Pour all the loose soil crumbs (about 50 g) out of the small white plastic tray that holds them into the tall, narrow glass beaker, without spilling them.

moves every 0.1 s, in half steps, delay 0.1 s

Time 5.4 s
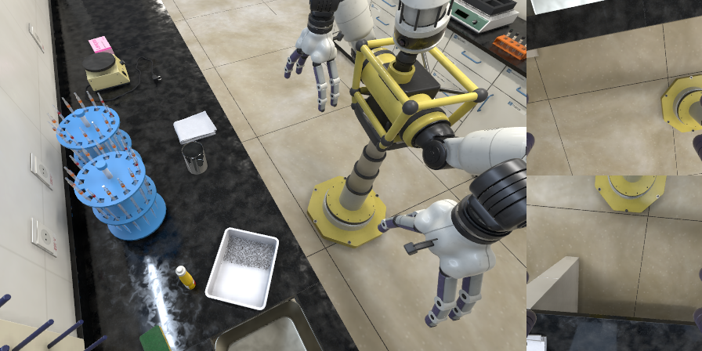C555 R549684489500600500552500414202t529383735i529616735m471616735r471384735e567607606 L598677307500600500476500597202t529617735i529383734m471383734r471617734e705618349

hold
R500496500 L500496500e503506488
R500484500e487494501 L500484500e505512469
R500468500e477484503 L501468498e506508457
R500456500e478474501 L500456500e501498457
R500444500e480468500 L499444502e496488463
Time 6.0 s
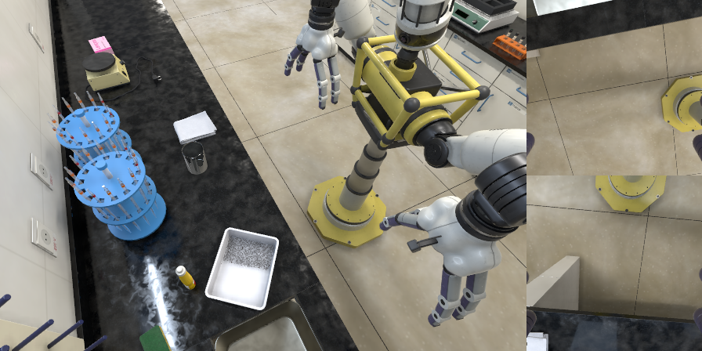C555 R549677489500600500552500414202t529383735i529616735m471616735r471384735e563603606 L598671307500600499476500597202t529617735i529383734m471383734r471617734e706619342

R500446500e484468497 L500448500e494480473
R500452500e487466499 L498452499e494476480
R500460500e487466499 L500460500e495476482
R500458500e487466499 L500460500e496474483
R500458500e487466499 L500460500e496472483
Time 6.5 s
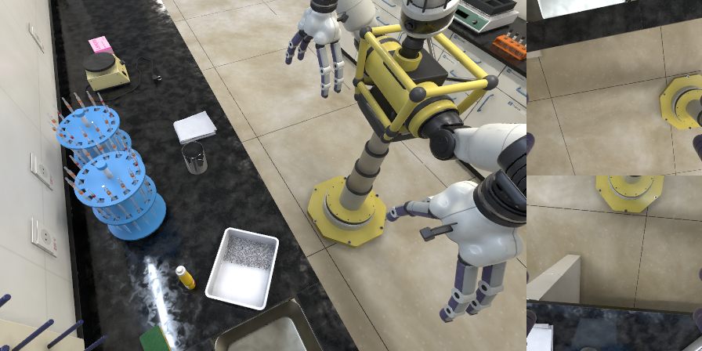C555 R549666489500600500552500414202t529383735i529616735m471616735r471384735e561596606 L598659307500600500476500597202t529617735i529383734m471383734r471617734e705615337

R500458500e486466498 L500458500e496472485
R500462500e483470499 L500460500e496474483
R500468500e480472500 L500468500e499478482
Re482486501 L500484500e499492482
R500496500 Le498504488
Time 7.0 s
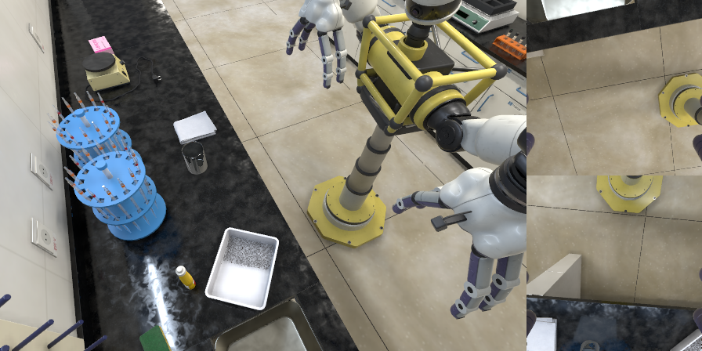C555 R549656489500600500552500414202t529383735i529616735m471616735r471384735e556587606 L598649307500600499476500597202t529617735i529383734m471383734r471617734e705608332

hold
hold
hold
hold
Lt500503499i500497499m500497499r500503499
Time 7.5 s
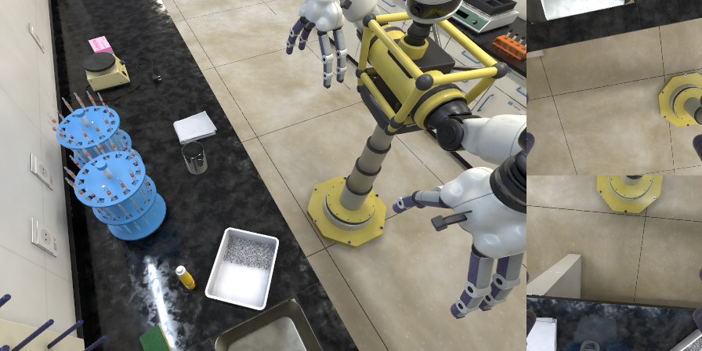C555 R549656489500600500552500414202t529383735i529616735m471616735r471384735e556588606 L598649307500600500476500597202t529617735i529383734m471383734r471617734e705609331

Lt500512493i500488494m500488494r500512494
Lt500523485i500478487m500478487r500522487
Lt500524481i500474483m500474483r500526483
Lt500517485i500481486m500481486r500520486
hold
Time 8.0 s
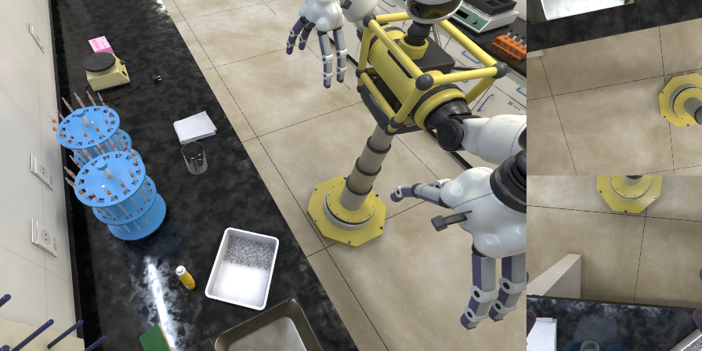C555 R549656489500600500552500414202t529383735i529616735m471616735r471384735e556588606 L598649307500600500476500597202t529645714i529356718m471356718r471645718e705608331

Lt500502497i500496497m500496497r500504497
hold
hold
L500510500502500501500e507498503
L502522496503502503500e518494510
L505548493505504509500e536498513
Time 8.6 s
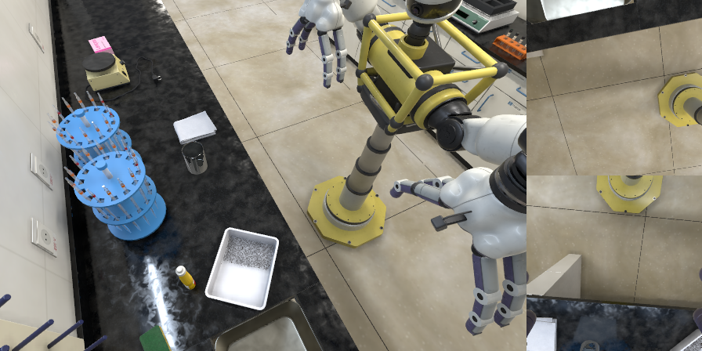C555 R549656489500600500552500414202t529383735i529616735m471616735r471384735e556587606 L598651307500600501477499597202t529647711i529352715m471352715r471648715e706608332

L507576490508508512500e553528494
L510604487510510517500e562578463
L508622482511512520500e566608448
L505626483511514520500e562612453
L500616489510516517500e552606460
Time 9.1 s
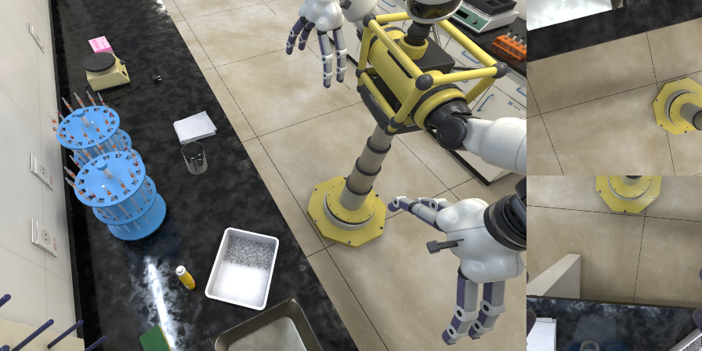C555 R549656489500600500552500414202t529383735i529616735m471616735r471384735e555588606 L599675304488599509486490598202t529647711i529352715m471352715r471648715e721626325

L498612495508518517500e542598468
L494620493505522518500e538588477
L491624492502526516500
L482626497498530514500
L472624503494534513500
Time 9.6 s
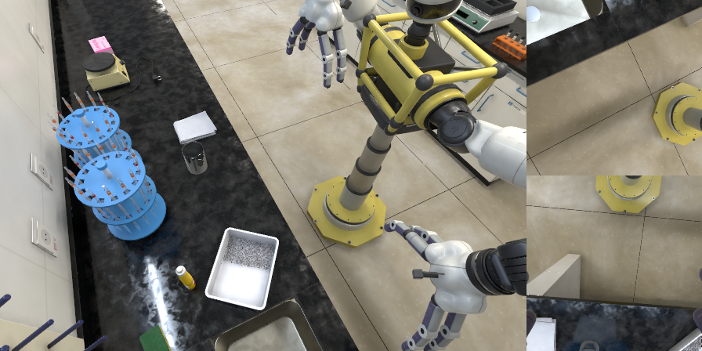C555 R549656489500600500552500414202t529383735i529616735m471616735r471384735e555588606 L597706303476595519509483598202t529647711i529352715m471352715r471648715e729648318

L462616507488540512500
L452606516483546510500
L440586522476548505500
L434560526473546501500
L433540530471542496500
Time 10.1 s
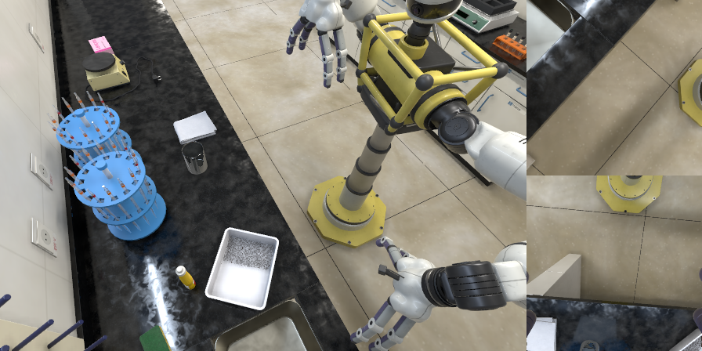C555 R549656489500600500552500414202t529383735i529616735m471616735r471384735e556587606 L584733306475595517549497587202t529647711i529352715m471352715r471648715e719662310

L434526532472538494500
L441514531476532494500
L448508525478528495500
L450502524479526493500e398608480
L446500529480526491500e381606488
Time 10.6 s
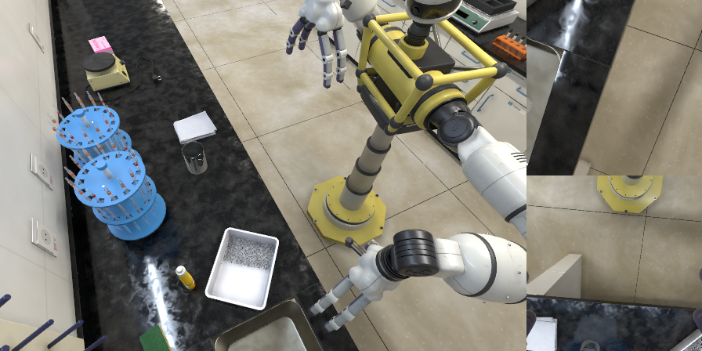C555 R549656489500600500552500414202t529383735i529616735m471616735r471384735e556587606 L569738313481598503575512565202t529647711i529352715m471352715r471648715e697687303

L438496532478528490500e360604496
L436496533476528490500
L441494531479524489500
L445492531479522489500
L445492531481522489500e393522515
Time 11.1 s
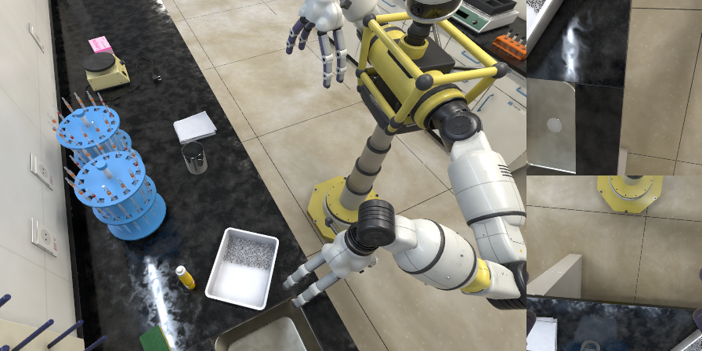C555 R549656489500600500552500414202t529383735i529616735m471616735r471384735e556587606 L554737321486599490589516542202t529647711i529352715m471352715r471648715e665707304

L445492531481522489500e410490511
L443490530482522492500e422470510
L443490532483522493500e428460510
L443492532485520494500e434464513
L437492536485522494500e427460517
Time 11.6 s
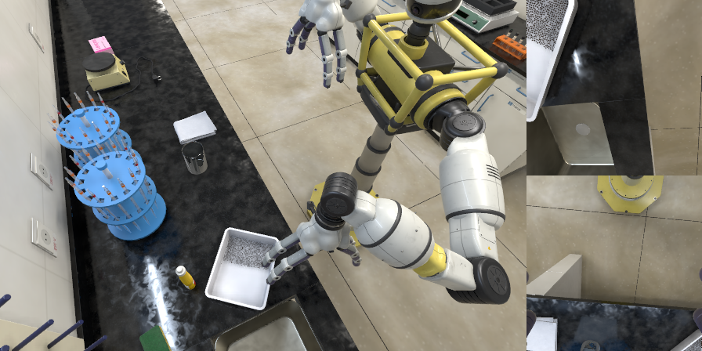C555 R549656489500600500552500414202t529383735i529616735m471616735r471384735e556587606 L539734329492597477597513520202t529647711i529352715m471352715r471648715e644701307

L415492546482528492500e408454526
L399492557481532489500e393456536
L386496562482532490500e380466550
L386504562483530493500e389474554
L389516561486526496500e409452550
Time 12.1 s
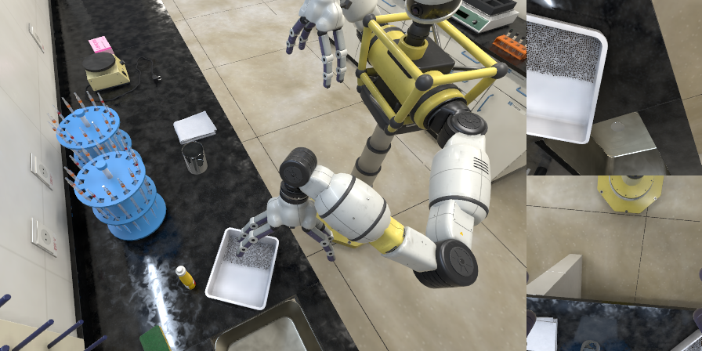C555 R549656489500600500552500414202t529383735i529616735m471616735r471384735e556587606 L515733341495593465600503492202t529647711i529352715m471352715r471648715e615690319

Re498502504 L397524558489520500500e428430545
L411524549494514504500e449428537
L431524538498510506500e463446530
L456520522e482468516
L473514512504506506500e496480505
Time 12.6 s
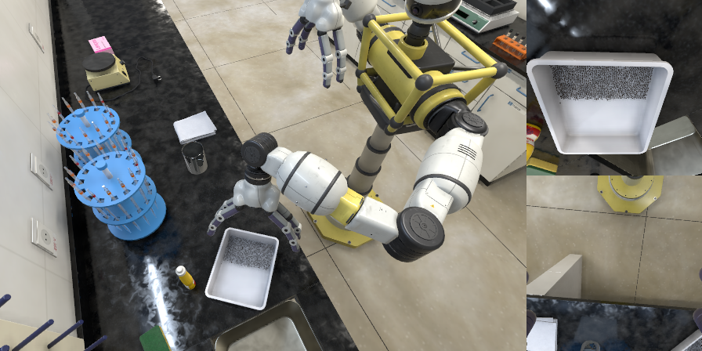C555 R549656489500600500552500414202t529383735i529616735m471616735r471384735e556587606 L492738354494590458598497479202t529647711i529352715m471352715r471648715e598675331

L489508504504504506500
hold
L503502499
hold
hold
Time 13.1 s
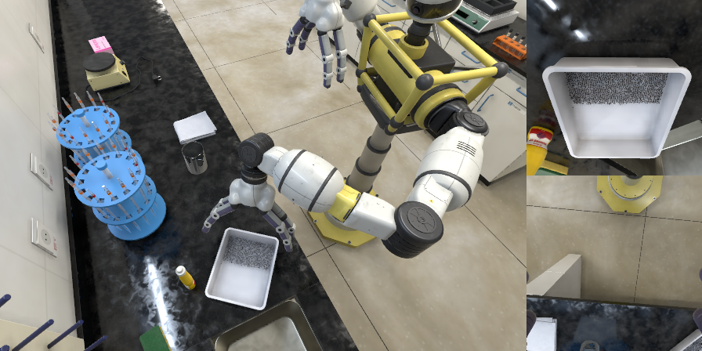C555 R549656489500600500552500414202t529383735i529616735m471616735r471384735e556587606 L490739355490591459597500477202t529647711i529352715m471352715r471648715e599674330

L500502500t500499502i500501501m500501501r500498501
L502514496t500495505i500506502m500506502r500494502e503490499
L501530492t500495505r500494502e505482498
L501548487t500494505i500506502m500506502r500495502e509498493
L502560486t500498501i500503502m500503502r500497502
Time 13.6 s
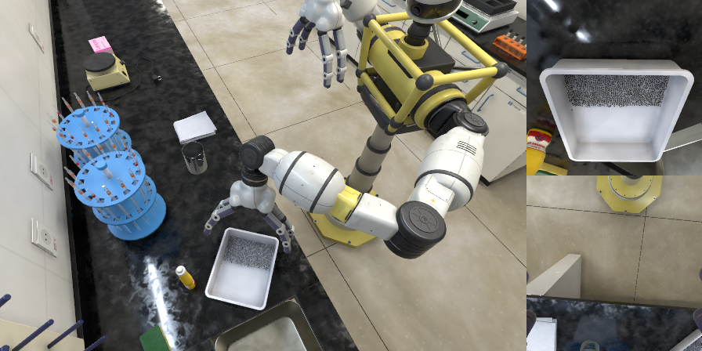C555 R549656489500600500552500414202t529383735i529616735m471616735r471384735e556587606 L490743354490591459597500477202t529642716i529358717m471358717r471642717e600673329

L502564486t500492504i500512506m500512506r500487506
L500554491t500498501i500504502m500504502r500496502
L500538496500500500500t500494504i500511505m500511505r500490505
L500522500t500503498i500498499m500498499r500502499
L500510500t500498501i500505503m500505503r500494503
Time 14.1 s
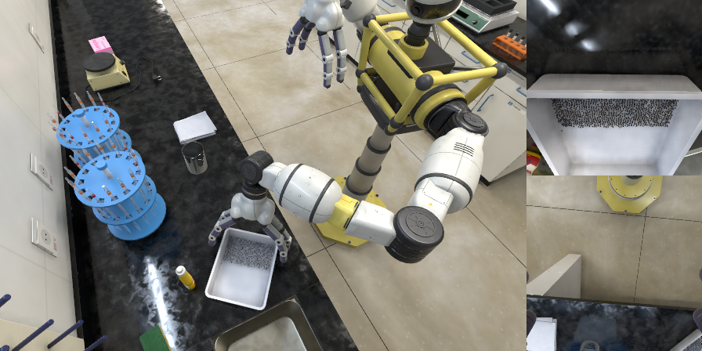C555 R549656489500600500552500414202t529383735i529616735m471616735r471384735e556588606 L490757351491591459597499477202t529635721i529369723m471369723r471632723e600678328

Lt500504499i500492497m500492497r500507497
Li500493497m500493497
hold
Lt500494505i500504503m500504503r500497503
Li500505504m500505504
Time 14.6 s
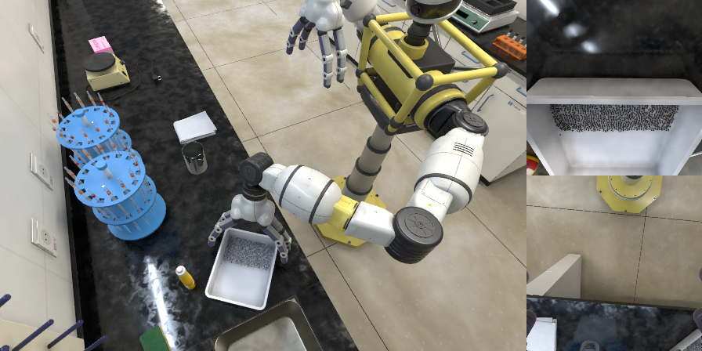C555 R549656489500600500552500414202t529383735i529616735m471616735r471384735e556588606 L490757351491591459597500477202t529639720i529362720m471362720r471638720e601678328

Lt500494505i500505504m500505504r500495504
Lt500495504i500504504m500504504r500495504
Lt500496503i500505504m500505504r500495504
Lt500496503i500506504m500506504r500495504
Lt500496503i500506504m500506504r500494504
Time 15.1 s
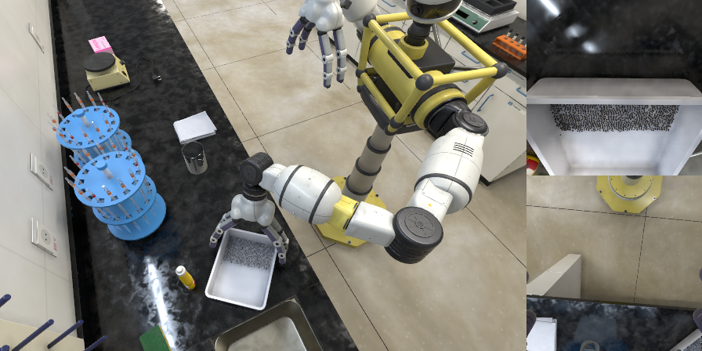C555 R549656489500600500552500414202t529383735i529616735m471616735r471384735e556588606 L490757351491591459597500477202t529629727i529369726m471369726r471631726e601678328

Lt500496503i500505504m500505504r500494504
Lt500496502i500505503m500505503r500494503
Lt500496502i500507503m500507503r500494503
Lt500496502i500507504m500507504r500495503
Li500504503m500504503
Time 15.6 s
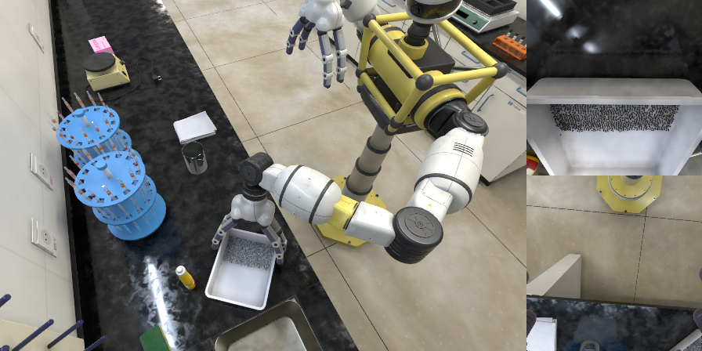C555 R549656489500600500552500414202t529383735i529616735m471616735r471384735e556588606 L490757351491591459597500477202t529622732i529379732m471379732r471621732e601678328

Lt500497501i500504502m500504502r500496502
Lt500497501i500501500m500507500r500495501
Lt500496502m500506500r500495501
Lt500496502m500505500r500494501
Lt500496501m500505500r500495500
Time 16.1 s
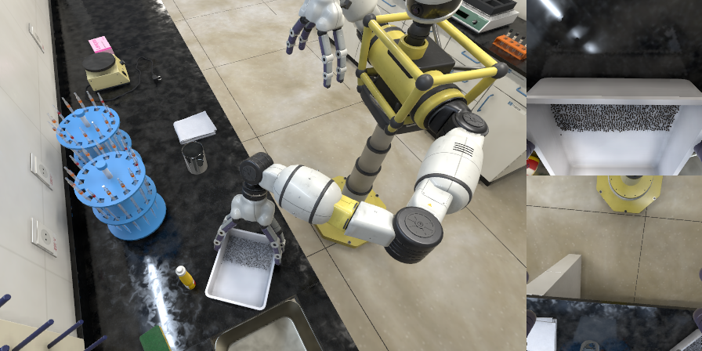C555 R549656489500600500552500414202t529383735i529616735m471616735r471384735e556588606 L490757351491591459597500477202t529617734i529382734m471388734r471614735e601678328

Lt500501500m500501500r500495500
Lt500494502i500512504m500512503r500490503
Lt500484505i500525507m500525506r500478506
Lt500476507i500535509m500537508r500466508
L500492500t500478506i500531508m500536507r500466507
L498480504m500536507r500466507
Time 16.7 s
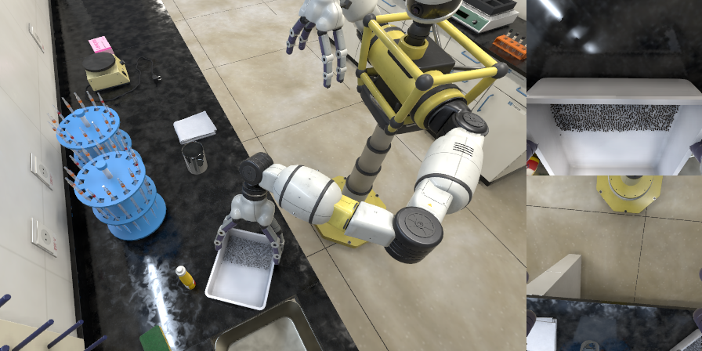C555 R549656489500600500552500414202t529383735i529616735m471616735r471384735e556588606 L490757351491591459597500477200t529613735i529388735m471391735r471610735e601678328

L494462513502498501500
L493444525506496502500
L489428541510492502500
L483420554514488504500
L477420564517486505500
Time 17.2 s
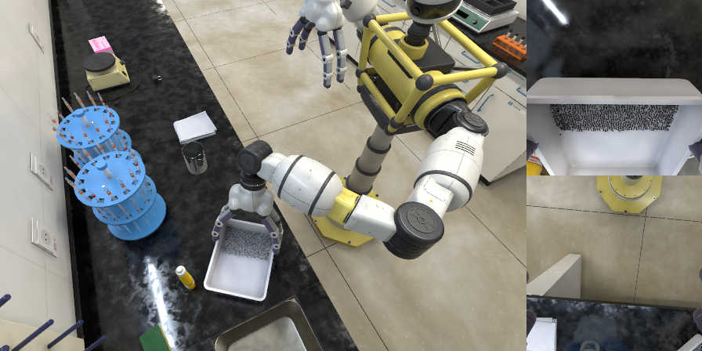C555 R549656489500600500552500414202t529383735i529616735m471616735r471384735e556588606 L488743359491593465598503483200t529613735i529388735m471390735r471609735e598673331

L474422574521484507500
L474426576521484507500
L471430577521484507500
L469434576520486509500
L466434579521486511500
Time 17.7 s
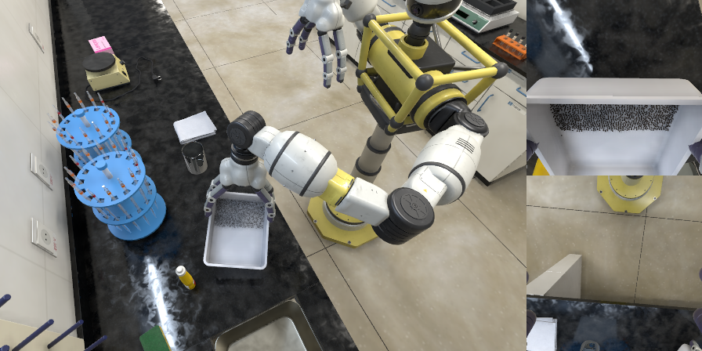C555 R549656489500600500552500414202t529383735i529616735m471616735r471384735e556587606 L480724380489598483599511499200t529613735i529388735m471390735r471609736e591667339

L466438579521486511500
L465440581520486513500
L462442582520488513500
L461444579520488515500
L455444583520488515500e479484528
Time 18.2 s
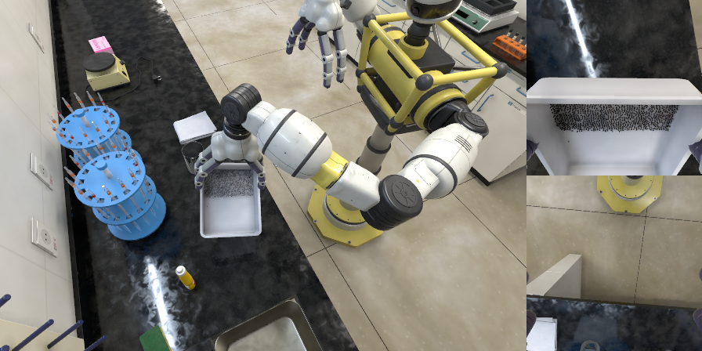C555 R549656489500600500552500414202t529383735i529616735m471616735r471384735e556588606 L471708402480598500597519516200t529613735i529388735m471390735r471609735e584663346

L457450579518490514500e479484528
L454452580518490514500
L452454580517490516500
L447456582517492516500
L445458583517494516500
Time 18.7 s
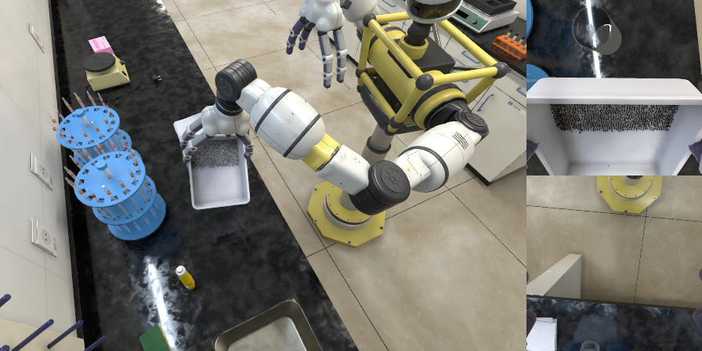C555 R549656489500600500552500414202t529383735i529616735m471616735r471384735e556587606 L458696424470594513592526530200t529613735i529388735m471390735r471609735e577660356

L441460581515494515500
L441464577513494514500i500528508
L435466579513496516500
L432470577511498516500
L428474576509498515500
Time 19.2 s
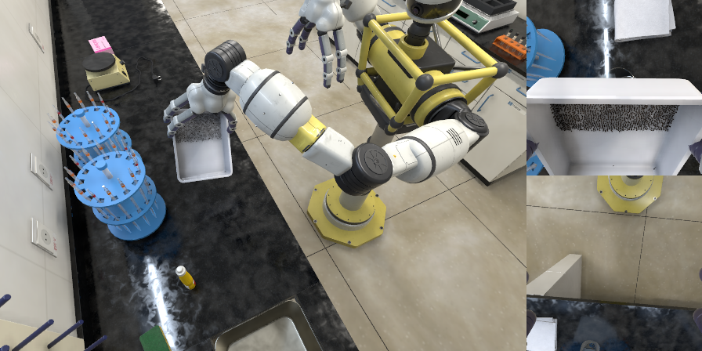C555 R549656489500600500552500414202t529383735i529616735m471616735r471384735e556587606 L442686445460589523588530537200t529613735i529387735m471390735r471609736e568658371

L422476573510500513500
L421480571508500512500
L422484564505498513500
L426488555
L433490545500498509500
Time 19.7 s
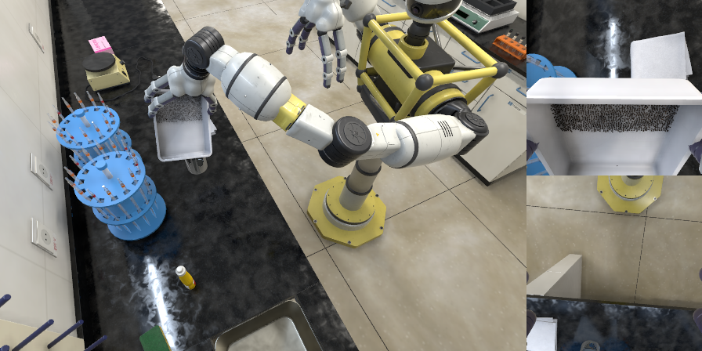C555 R549656489500600500552500414202t529383735i529616735m471616735r471384735e556587606 L424682462456585529587531539200t529613735i529387735m471390735r471609736e561656390

L443494536499498508500
L455498524
L469498515
L479496508
hold
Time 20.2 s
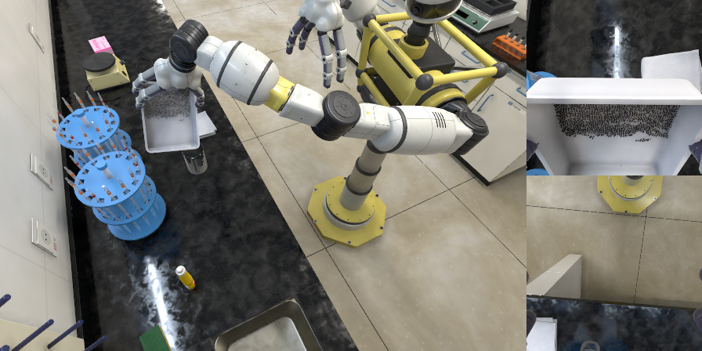C555 R549656489500600500552500414202t529383735i529616735m471616735r471384735e556587606 L412681470454584530586533539200t529613735i529387735m471390735r471609736e556652415

hold
hold
hold
R500500500
hold
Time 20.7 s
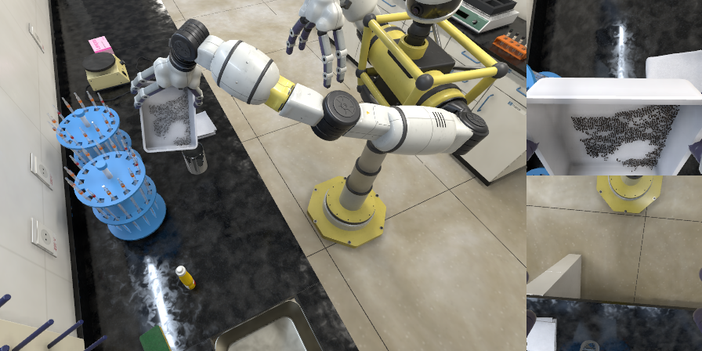C555 R549656489500600500552500414202t529383735i529616735m471616735r471384735e556587606 L411681470453584528585534540200t529613735i529387735m471390735r471609736e556652413

hold
hold
hold
hold
hold
